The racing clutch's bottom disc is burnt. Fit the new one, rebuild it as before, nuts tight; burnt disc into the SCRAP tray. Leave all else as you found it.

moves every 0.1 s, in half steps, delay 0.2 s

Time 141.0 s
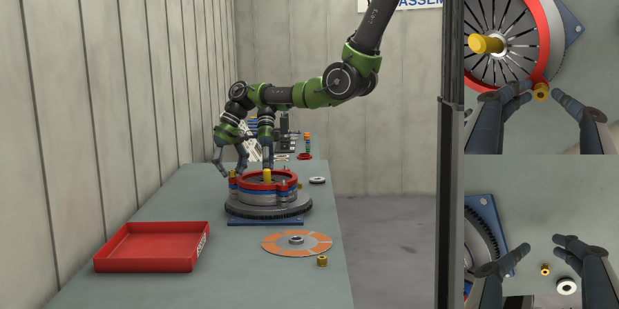C512 R524609715500600500514500599035t500474646i512525646m488526646e606536703 L493596658506600503412506453030t500524645i512477647m488477647e574528612

Lt500481490i500513494m500516493
Lt500473484i500520490m500524488
Lt500472484i500520491m500525488
L504496500500492500500t500470481i500522489m500527486
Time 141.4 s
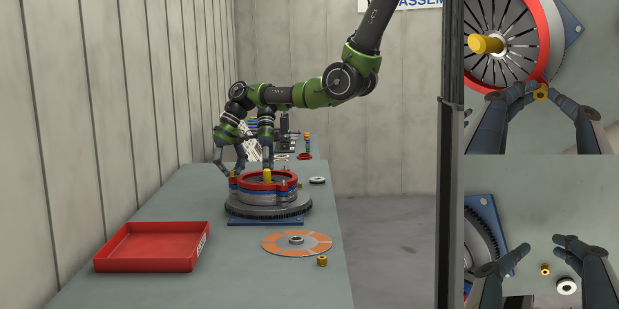C512 R524609715500600500514500599035t500474646i512525646m488526646e606536703 L493597658506600503412506453013t500515645i512487645m488484647e574528612

L506496500500454500500t500471482
L506496500500408498500
L506496498500372500500i500521490m500526487
L506496498500354500500
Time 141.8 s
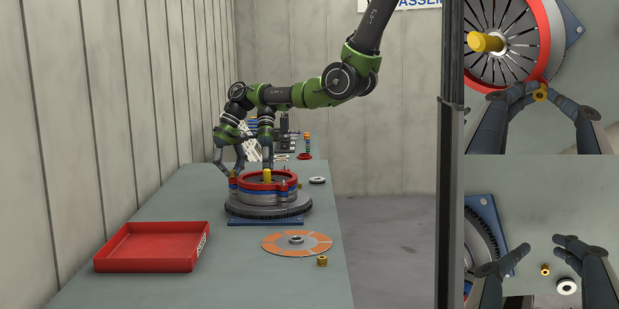C512 R524609715500600500514500599035t500474646i512525646m488526646e606536703 L493597658506600504415507448010t500514644i512488645m488486646e574527613

L506496500500348500500
L506496500498346500500
L506496500498346498500
L506496500498346498500
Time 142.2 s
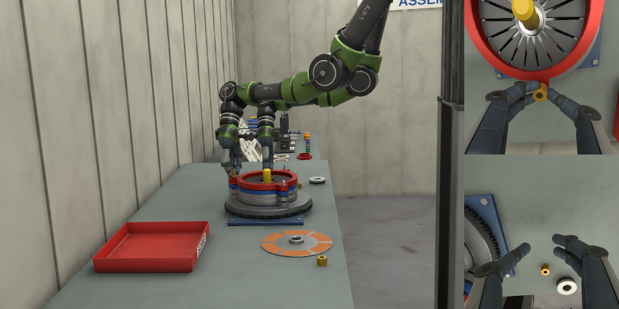C512 R524609715500600500514500599035t500474646i512525646m488526646e606536703 L493597658502600508471508405010t500514643i512488645m488486646e565521619

L504496500498346498500
L504496502498346498500
L504496502500346498500
L502496502500344498500
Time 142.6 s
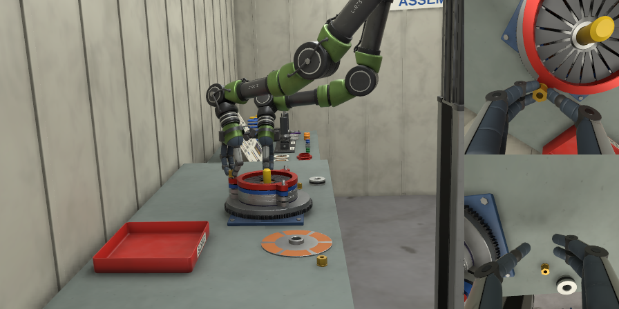C512 R524609715500600500514500599035t500474646i512525646m488526646e606536703 L494597658495600507552509415010t500514643i512488645m488486646e556513622

L502496500502344498500
L502494500502344498500
L500494500502344498500
L500492500502346498500
